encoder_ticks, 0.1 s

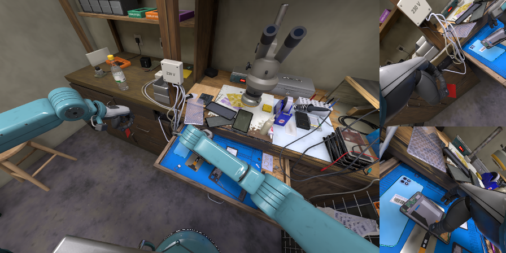R joints 53 -3 -61 80 -5 -103 87, 545 -7 49, 1 0 -100, 84 -55 1, 69, tips 15 5 124, 21 89 125, 4 88 126. L joints 51 73 -42 120 61 -60 27, 510 321 174, 0 1 -100, -96 29 0, 0, tips 17 -41 106, 19 -51 109, 7 -45 63. Torso joints 196. Base. Camera 194 11 584, 65 9 -75, 14 -99 0
2654,2016,1352,2957,1995,880,3043,69,15,5,124,21,89,125,4,88,126,2623,2878,1570,3409,2737,1365,2353,0,17,-41,106,19,-51,109,7,-45,63,196,0,0,2048

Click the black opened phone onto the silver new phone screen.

2656,2016,1353,2955,1995,881,3042,69,15,5,124,21,89,125,4,88,126,2624,2878,1570,3409,2738,1364,2353,0,20,-55,100,25,-30,86,7,-45,63,196,0,0,2048
